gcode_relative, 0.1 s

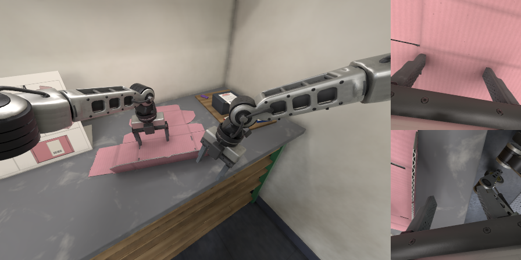R 384 -114 846, 2 32 -95, -80 -56 -21, 70. L 582 64 815, 9 0 -100, 3 -100 0, 99. Base. Head -11 39. Camera 121 -17 1218, 76 -15 -63, -20 -98 0

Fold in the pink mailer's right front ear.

T1 G91 G1 X-2.1 Y-6.6 Z-1.1 A0.4 B3.1 C-7.3 S70.2
T2 G91 G1 X0.0 Y0.0 Z0.0 A0.0 B0.0 C0.0 S100.0
